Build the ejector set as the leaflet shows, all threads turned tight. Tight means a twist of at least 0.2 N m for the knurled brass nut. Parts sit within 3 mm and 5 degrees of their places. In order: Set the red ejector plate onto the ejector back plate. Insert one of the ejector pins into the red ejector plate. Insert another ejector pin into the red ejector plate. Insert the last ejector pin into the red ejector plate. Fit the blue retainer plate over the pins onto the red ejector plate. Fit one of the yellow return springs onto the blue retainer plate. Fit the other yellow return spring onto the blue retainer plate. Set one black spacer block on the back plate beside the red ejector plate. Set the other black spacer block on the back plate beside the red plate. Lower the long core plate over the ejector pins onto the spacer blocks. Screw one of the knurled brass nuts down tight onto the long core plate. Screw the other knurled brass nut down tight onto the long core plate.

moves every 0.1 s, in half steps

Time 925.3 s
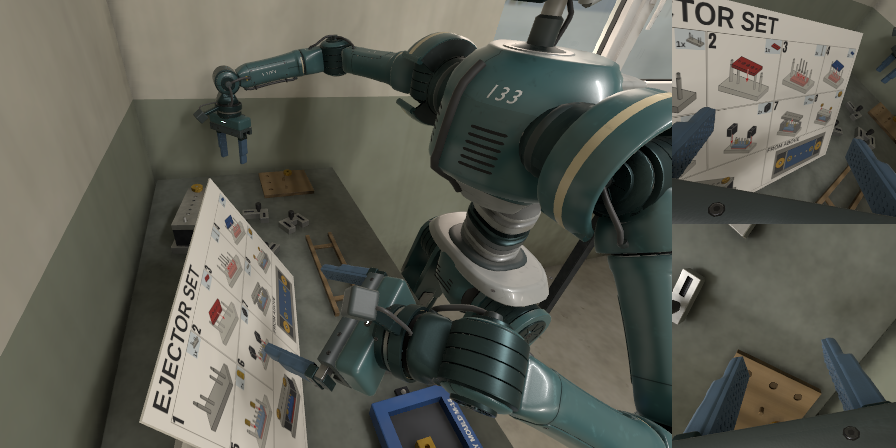C536 R435614482500600499412501548062e505544504 L493585319428540557550473582110e599599285

R526508543500462500500
R530508545501462498500
R530508548501462498500
R532508549500462500500
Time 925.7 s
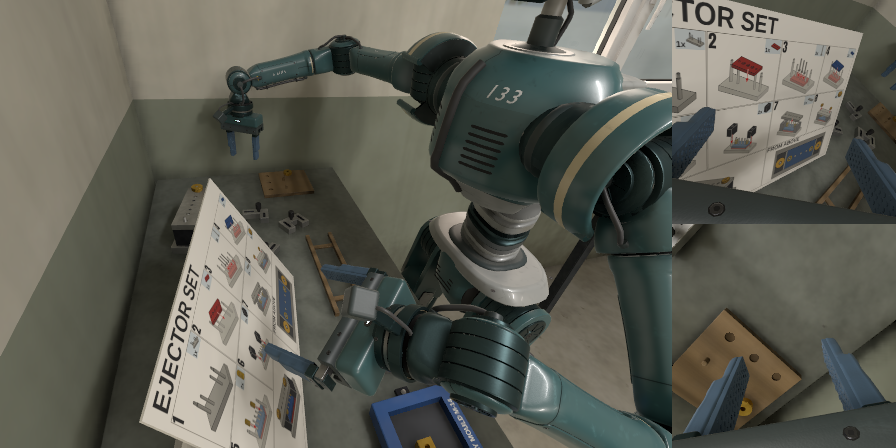C536 R441616492500600499402501522062e512544509 L493585319428540557550473582110e599599285

R532510552500464500500
R534510553500464500500
R533510550500464500500
R529508542500470500500
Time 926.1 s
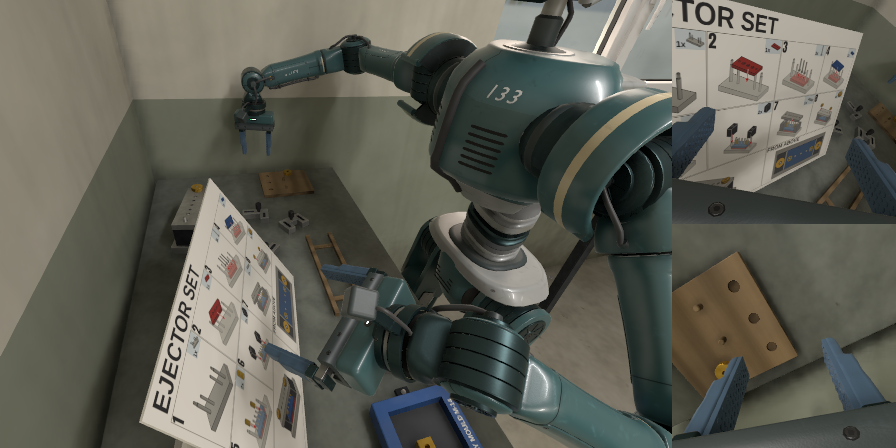C536 R448618503500600499400500495062e520544514 L493585319428540557550473582110e599599285

R522506532500478500500
R512504518500488500500
hold
hold
